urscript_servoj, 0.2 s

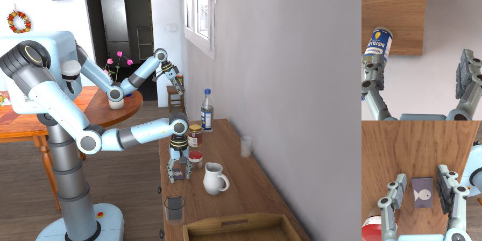R joints 33 11 72 9 -105 -98, 539 -328 18, -2 0 -100, -100 -8 2, 49. L joints 37 0 96 0 -106 0, 608 241 190, 43 0 -90, 0 100 0, 104. Torso joints 470. Camera 470 -1180 630, 9 91 -40, 99 -11 -3
servoj([0.5761, 0.1855, 1.2633, 0.1597, -1.8312, -1.7056]) # right
rq_move(135) # right
servoj([0.6493, -0.0017, 1.6737, -0.0027, -1.8529, 0.0004]) # left
rq_move(0) # left
set_torso([0.470])

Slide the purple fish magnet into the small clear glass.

servoj([0.5690, 0.1822, 1.2512, 0.1530, -1.8054, -1.7136]) # right
